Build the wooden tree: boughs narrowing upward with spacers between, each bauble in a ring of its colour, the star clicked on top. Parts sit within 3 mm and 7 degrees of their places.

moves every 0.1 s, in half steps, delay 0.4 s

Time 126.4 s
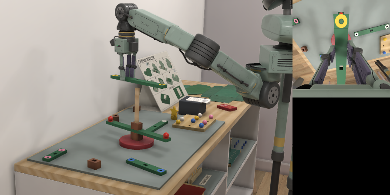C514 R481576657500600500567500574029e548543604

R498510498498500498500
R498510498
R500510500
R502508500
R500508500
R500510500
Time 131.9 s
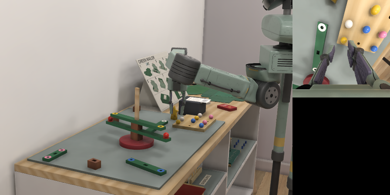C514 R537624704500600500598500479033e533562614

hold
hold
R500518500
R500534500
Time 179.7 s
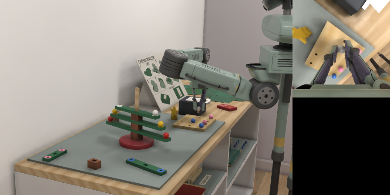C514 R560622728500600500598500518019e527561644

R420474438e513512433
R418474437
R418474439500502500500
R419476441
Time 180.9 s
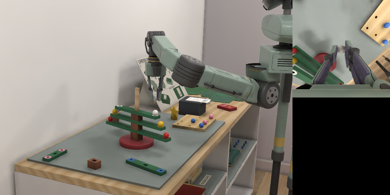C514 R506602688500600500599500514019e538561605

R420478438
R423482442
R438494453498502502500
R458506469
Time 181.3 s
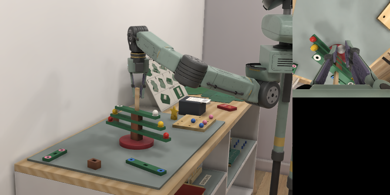C514 R488597674501600501599499513019e539561603

R478506486
R493502497
hold
hold
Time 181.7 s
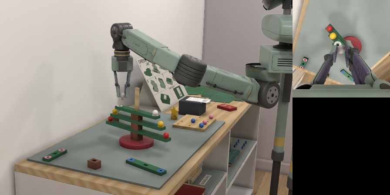C514 R475595663500600500599500512019e538561605

hold
hold
hold
R500500502
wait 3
R500512500
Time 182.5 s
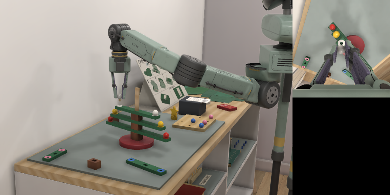C514 R474595663500600500599500512019e538561605

R500524502
R500524500
R500518500
R500514500
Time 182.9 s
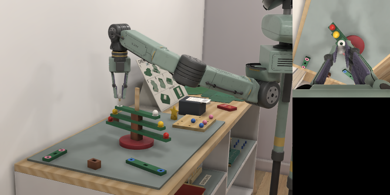C514 R474596663500600500599500512019e538561605

R500514500e503496497
R500514500e507488496
R500512500e506486499
R500506500
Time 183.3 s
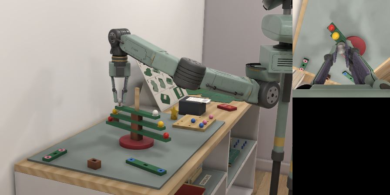C514 R474601663500600500599500512019e538563604

hold
hold
R500500500500500500510
hold
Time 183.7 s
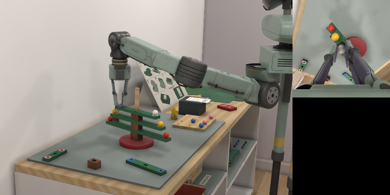C514 R474603663500600500599500512019e539561603

hold
hold
hold
hold
R500476500
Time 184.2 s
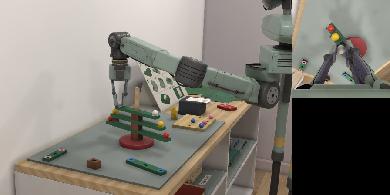C514 R474603663500600500599500512026e539561603

R498458509
R494466538
R489492570500498500500
R487518587
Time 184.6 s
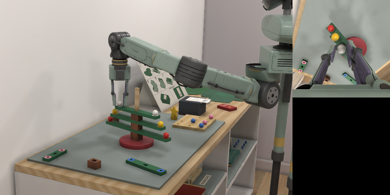C514 R474602663500600500599500512029e539560604

R488534589500498500515
R488540589
R486542589
R488542589500498500500
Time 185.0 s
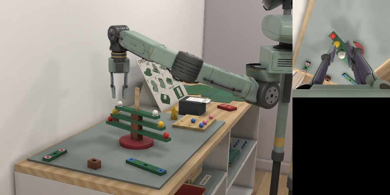C514 R472599676500600500599500512029e534559614

R488542591
R486544589500498502500
R486544589
R489544585
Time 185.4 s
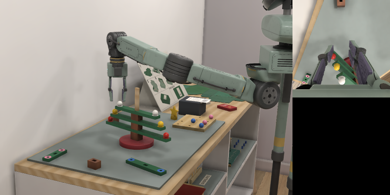C514 R469608696501600500599499514044e528563630

R489546578500498502500
R490544556
R495536530
R497520513
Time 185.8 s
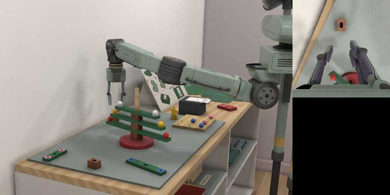C514 R467617715501600500599499515044e525568648

hold
R500500500
hold
R500504500
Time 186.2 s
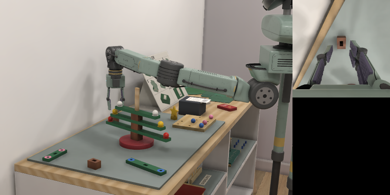C514 R465625724500600500599500516044e524572657

R502522500
R502540500
R500546498
R500544498502500500474
R500530500
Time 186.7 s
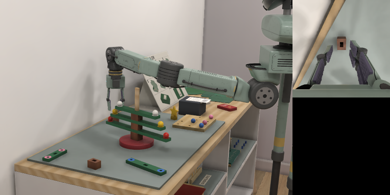C514 R465626724500600500599500516044e524573656

R500514500
hold
hold
hold
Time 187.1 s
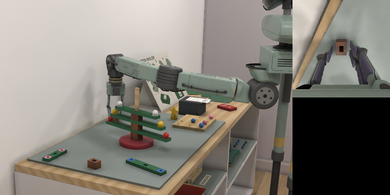C514 R465635724500600501599500516041e523578654

hold
hold
R501474496500494500500
R505448487498488500500
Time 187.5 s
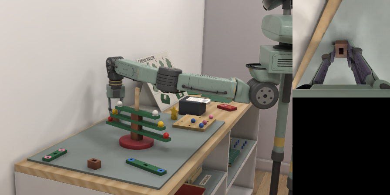C514 R465636724500600501599500516028e523578654

R512428464498484500500
R518422445500482500500
R521420430500482498500
R524424425500484498500
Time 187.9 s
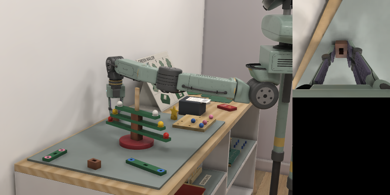C514 R466633723500600501598500519027e524575653

R525426422500484498500
R527426420500482498500
R527430422500484498500
R527430420500484498500
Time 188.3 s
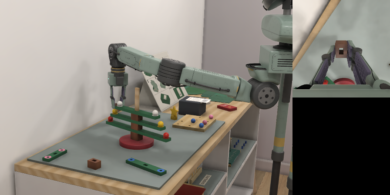C514 R470616711500600500595500531027e526565638

R526430418500482498500
R527432420500484498500
R527434420500484498500
R530434415500482498500
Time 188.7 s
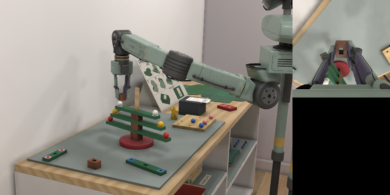C514 R475600694499600500590500543027e532557623

R531440413500482498500
R532446408498482498500
R536456406498480498500
R535466410500478500500
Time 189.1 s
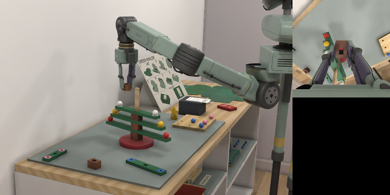C514 R481585676500600501584500554027e541549610

R529486428500478500500
R519502448500480498500
R509506477500488498500
hold
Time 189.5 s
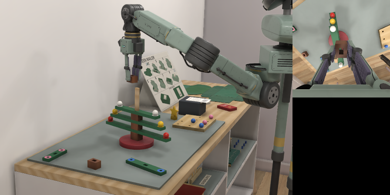C514 R489574656500600500575500566027e552545597

R500500500
hold
hold
hold
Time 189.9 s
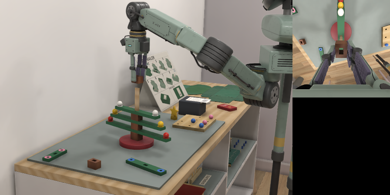C514 R492574647500600500567500574027e556545592

R500502500
R500506500
R498510500
R498512500
R500510500
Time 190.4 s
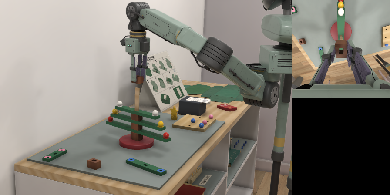C514 R492574647500600500567500574027e556545592

R502510500
R500510500
R500510500
R500508500
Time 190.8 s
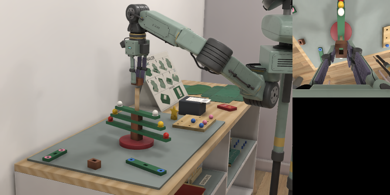C514 R492576647500600500567500574027e556546591

R500508500
R500510500
R500510498
R500508498
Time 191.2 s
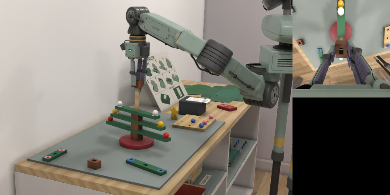C514 R492579647500600500567500574027e556547591

hold
hold
hold
R500518500
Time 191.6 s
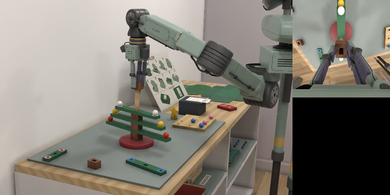C514 R492581647500600500567500574027e556547590

R500540500
R500558500
R500564500
R500562500
R500554500
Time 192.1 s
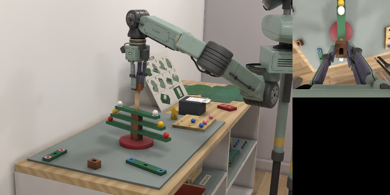C514 R492583647500600500567500574027e556549589

R500538500
R500526500
hold
R500502500500500500511
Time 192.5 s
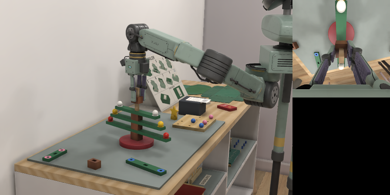C514 R492597647500600500567500574027e556555586

hold
hold
hold
hold
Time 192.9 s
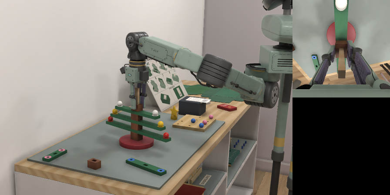C514 R492602647500600500567500574027e556557585

hold
R502478500500502500500
R505456495
R523448474500504500500
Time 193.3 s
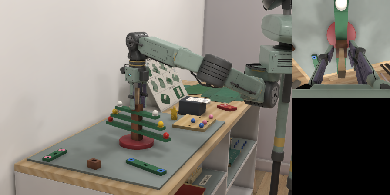C514 R492602647500600500567500574038e556557585

R539456448500506500500
R542474425500506502500
R533498412502502500507
R517516406
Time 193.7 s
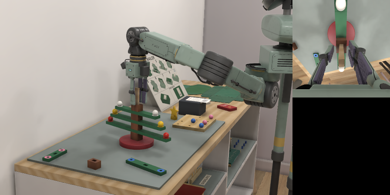C514 R494594645500600500568500573038e558554584

R505526406500498500500
R499538408
R498548412500498500500e541524472
R498556418500496498500e540510478
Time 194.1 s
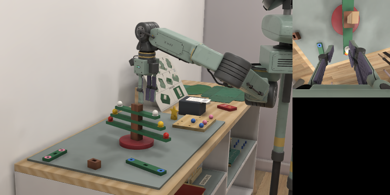C514 R501592626499600501570500571043e571556574

R499562424e534518480
R501568426498498500500
R503570432498498500500
R502570438498496500500
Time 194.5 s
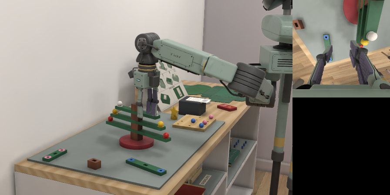C514 R501602607499600502569499573045e580561568

R502570444
R501560461
R501546477500498498500
R502522489
